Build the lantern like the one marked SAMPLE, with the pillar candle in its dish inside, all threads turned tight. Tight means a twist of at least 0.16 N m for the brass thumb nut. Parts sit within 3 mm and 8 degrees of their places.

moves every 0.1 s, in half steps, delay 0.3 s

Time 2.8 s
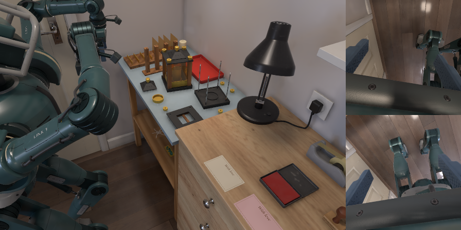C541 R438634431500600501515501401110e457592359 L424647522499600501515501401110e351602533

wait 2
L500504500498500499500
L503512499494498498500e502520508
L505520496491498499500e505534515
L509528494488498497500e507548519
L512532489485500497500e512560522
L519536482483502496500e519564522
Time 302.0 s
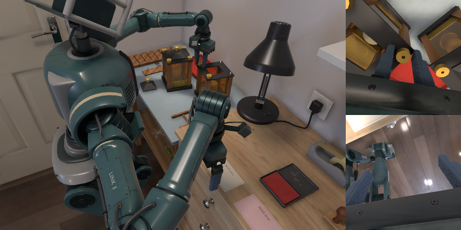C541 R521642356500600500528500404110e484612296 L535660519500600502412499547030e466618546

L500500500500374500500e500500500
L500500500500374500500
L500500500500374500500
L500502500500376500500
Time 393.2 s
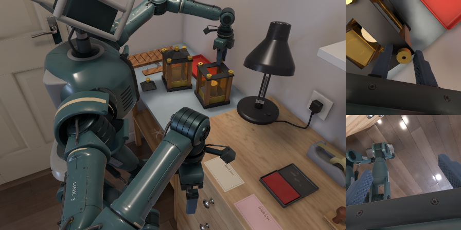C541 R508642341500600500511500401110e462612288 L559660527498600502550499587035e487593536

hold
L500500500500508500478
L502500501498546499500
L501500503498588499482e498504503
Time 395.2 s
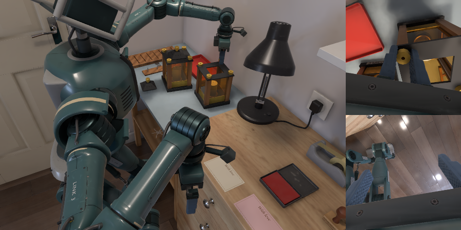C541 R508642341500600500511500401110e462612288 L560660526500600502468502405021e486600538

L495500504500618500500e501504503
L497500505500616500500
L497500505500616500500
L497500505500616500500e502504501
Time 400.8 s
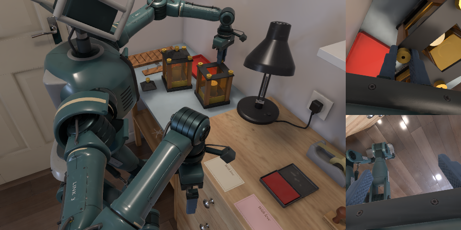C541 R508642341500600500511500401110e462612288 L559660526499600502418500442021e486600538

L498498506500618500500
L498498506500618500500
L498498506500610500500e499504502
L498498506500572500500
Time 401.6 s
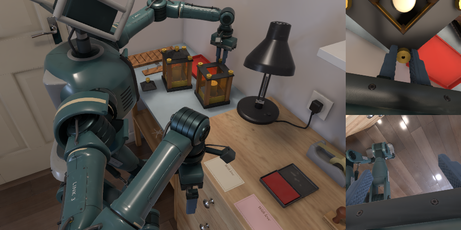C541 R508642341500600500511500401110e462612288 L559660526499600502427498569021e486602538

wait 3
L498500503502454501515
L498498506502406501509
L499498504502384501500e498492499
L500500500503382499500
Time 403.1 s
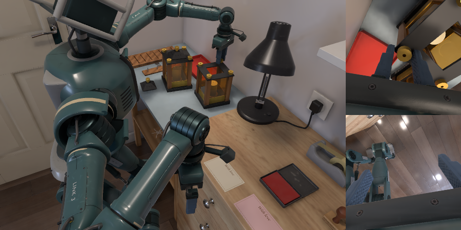C541 R508642341500600500511500401110e462612288 L559660527499600502449501414030e486600538

L500500500500382500500
L501500498500384500500
L500500500502384501500e503490495
L500500500502382501500
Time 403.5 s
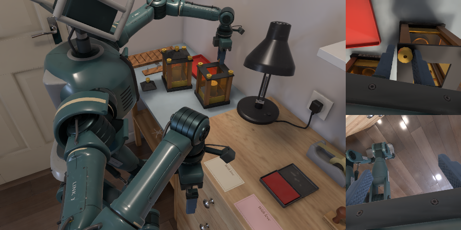C541 R508642341500600500511500401110e462612288 L559660527499600502531502405030e486599538

L500498500501382498500
L498502499501382498500e498490499
L500500500500384500500
L500498500500382500500
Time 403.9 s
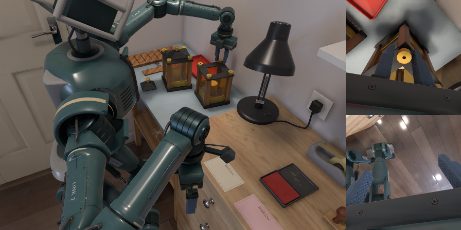C541 R508642341500600500511500401110e462612288 L559660527499600502591502460030e486597537

L500500500500382500500
L500502500502382501500e501490496
L500500500502382501500
L501498498503398499484
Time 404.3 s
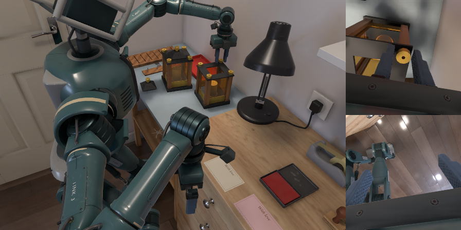C541 R508642341500600500511500401110e462612288 L559660527499600502591500541030e486596537

L500500500501476498500
L500500500500562500493e500502500
L501500503497608501500
L500500500497616501500e499504502
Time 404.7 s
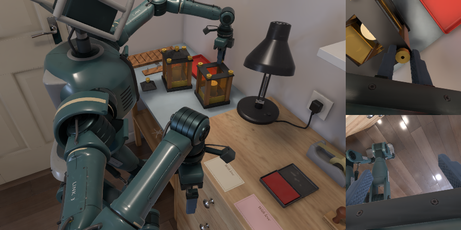C541 R508642341500600500511500401110e462612288 L559660527499600502553499585022e486595536

L500500500498618499496
L499500502500618500500
L499500502500618500500e501508503
L497500501500618500500
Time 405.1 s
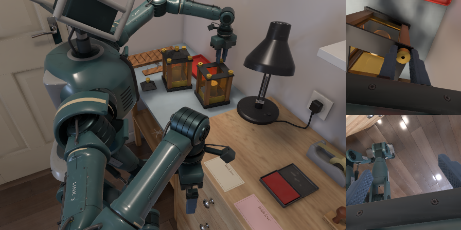C541 R508642341500600500511500401110e462612288 L559660527499600502598501521021e486596537

L497500501499618502500
L497500501499616502500e499506502
L496500502499618502500
L496500502499618502500
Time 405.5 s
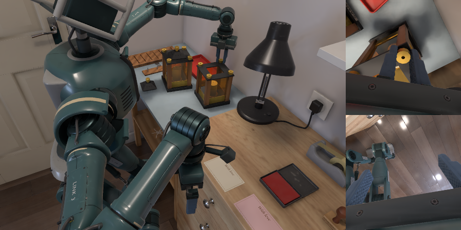C541 R508642341500600500511500401110e462612288 L560660527499600502581502441021e486598538

L496500502499618502500e499506502
L496500502499616502500
L495500504500616500500e498502503
L495500504500618500500
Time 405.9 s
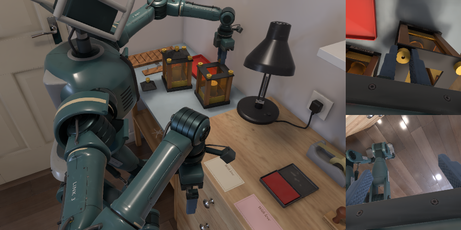C541 R508642341500600500511500401110e462612288 L560660527499600502509502400021e486599538

L495500504500618500500
L496500507501616503500e500504500
L496500507501616503500
L496500507500616500500
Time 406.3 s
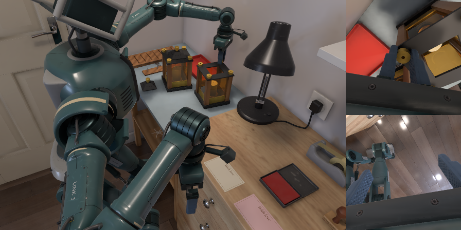C541 R508642341500600500511500401110e462612288 L560660526500600502432501427021e486601538

L496500507500616500500e499500502
L497500508500618500500e500498500
L497500508500618500500e502504501
L498500506500608500500e499504502
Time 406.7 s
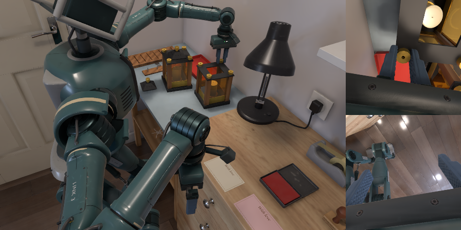C541 R508642341500600500511500401110e462612288 L559660526499600501400499502021e486601538

L498500506500568500500
L498498506503528499500
hold
hold
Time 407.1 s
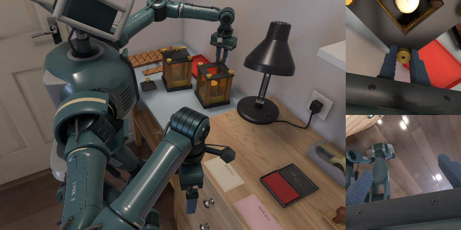C541 R508642341500600500511500401110e462612288 L559660526499600501426498567021e486602538

L500500500500500500500
hold
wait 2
L499500504500450500515
L499500504502404501509
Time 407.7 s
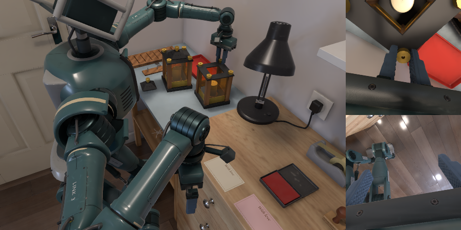C541 R508642341500600500511500401110e462612288 L559660526499600502428498570021e486602539

L499500504502382501500e498494499
L500500500500382500500
L500498500501384498500
L500500500502382501500e499492497
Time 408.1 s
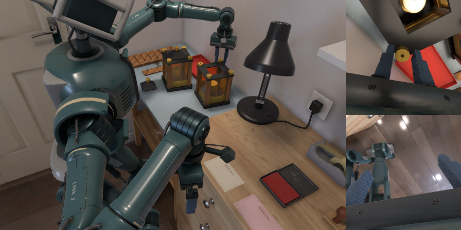C541 R508642341500600500511500401110e462612288 L559660527498600502403498522030e486602538

L500500500502382501500
L501500498500382500500
L500500500500382500500e501494498
L500500500502384501500
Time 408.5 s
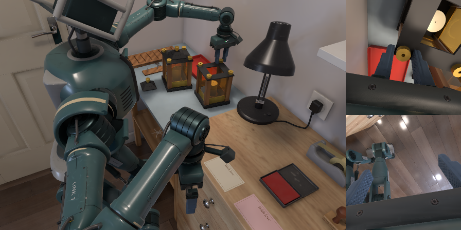C541 R508642341500600500511500401110e462612288 L559660527499600502418500442030e486600538

L500498500503382499500
L500500500502384501500e497490498
L500500500500382500500
L501500498500382500500
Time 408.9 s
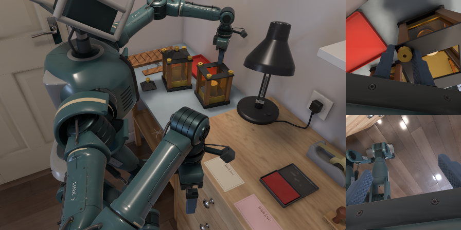C541 R508642341500600500511500401110e462612288 L559660527499600502489502401030e486599538

L500500500501382498500
L500500500503382499500e499490497
L500500500502384501500
L500500500500382500500
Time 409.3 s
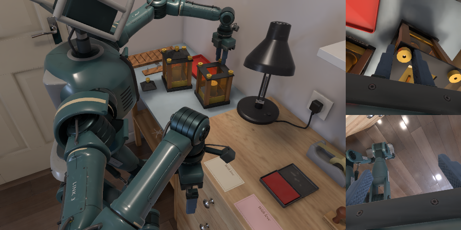C541 R508642341500600500511500401110e462612288 L559660527499600502567502426030e486598538

L500500500500384500500e499490497
L500500500501382498500
L501498498503382499500
L500502500502382501500e501492496
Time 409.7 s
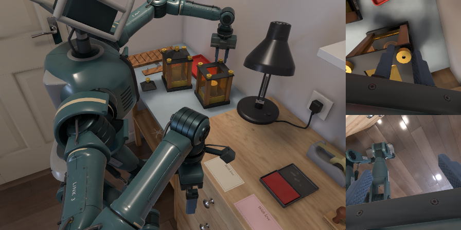C541 R508642341500600500511500401110e462612288 L559660527498600502600502500030e486596537

L500500500500382500500
L500500500500398500484
L500500500500476500500
L500500500500562500491e500500500
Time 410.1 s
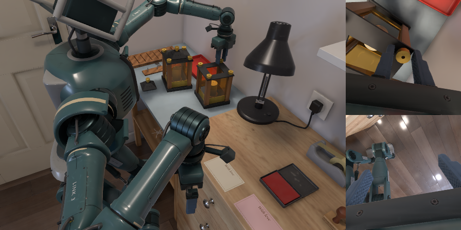C541 R508642341500600500511500401110e462612288 L559660527498600502573500568030e486595536

L499500502500608500500
L499500502500618500500
L499500502498618499500e499508504
L499500502497618501496
